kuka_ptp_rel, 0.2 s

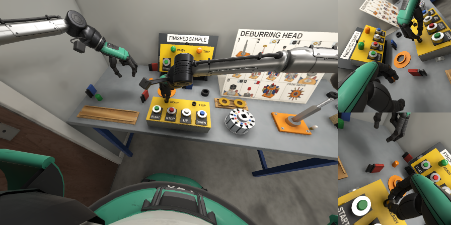R joints 102 21 -105 108 56 -59 70, 459 81 93, 0 0 -100, 87 49 0, 3, tips 15 37 124, 24 55 125, 6 55 125, -10 43 56, -22 42 51. L joints 115 61 -118 84 133 -59 -61, 538 283 134, -1 1 -100, -37 93 1, 46, tips 15 -16 124, 24 -77 126, 6 -77 126, -10 -40 66, -21 -39 60. Torso joints 262. Base. Head 9 49. Camera 121 12 464, 56 10 -82, 15 -99 -2

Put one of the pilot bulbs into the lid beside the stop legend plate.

R: PTP_REL {A1 -0.45, A2 -0.96, A3 -0.83, A4 0.12, A5 -2.88, A6 -0.74, A7 1.60}
R: GRIP(0.0)
L: PTP_REL {A1 -0.02, A2 0.03, A3 0.01, A4 -0.03, A5 0.03, A6 -0.02, A7 -0.06}
L: GRIP(45.8)
